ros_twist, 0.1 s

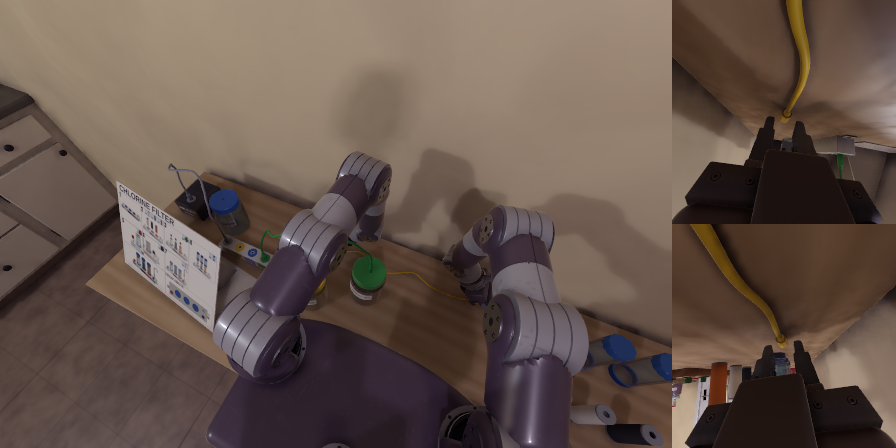R 457 -273 31, 0 -71 -70, 100 1 -1, 28. L 455 287 33, 2 71 -71, -100 2 -1, 28. Base. Camera 10 31 830, 53 25 -81, 42 -91 0

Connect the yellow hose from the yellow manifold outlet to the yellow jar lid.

right_twist: {linear: {x: 0.003, y: -0.002, z: -0.042}, angular: {x: 0.00, y: 0.00, z: 0.00}}
right_gripper: {position: 0.028}
left_twist: {linear: {x: 0.003, y: 0.001, z: -0.042}, angular: {x: 0.00, y: 0.00, z: 0.00}}
left_gripper: {position: 0.028}
cmd_vel: {linear: {x: 0.000, y: 0.000}, angular: {z: 0.00}}
